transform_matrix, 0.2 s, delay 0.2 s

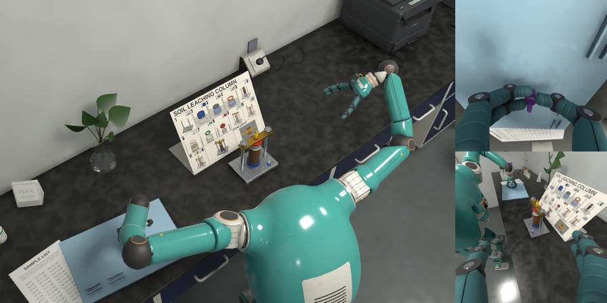R 417 -379 1145, 9 83 -55, 100 -8 4, 126, tips 0 -75 146, 12 74 147, -12 74 147. L 289 552 852, -5 34 -94, -99 -12 1, 7, tips 0 14 129, 12 -7 129, -12 -14 131. Base. Camera -676 599 2467, 59 -28 -76, -40 -92 2
right matrix: 0.015 0.996 0.090 0.417 0.547 -0.084 0.833 -0.379 0.837 0.037 -0.546 1.145; gripper: 0.126; thumb: 0.000 -0.075 0.146; index: 0.012 0.074 0.147; middle: -0.012 0.074 0.147
left matrix: 0.108 -0.993 -0.050 0.289 -0.933 -0.118 0.340 0.552 -0.344 0.010 -0.939 0.852; gripper: 0.007; thumb: 0.000 0.014 0.129; index: 0.012 -0.007 0.129; middle: -0.012 -0.014 0.131
base: 0.000 0.000 0.000

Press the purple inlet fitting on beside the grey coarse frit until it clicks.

left matrix: 0.108 -0.993 -0.051 0.289 -0.933 -0.119 0.340 0.552 -0.343 0.011 -0.939 0.861; gripper: 0.000; thumb: 0.000 0.010 0.127; index: 0.012 -0.004 0.129; middle: -0.012 -0.009 0.129
base: 0.000 0.000 -0.001
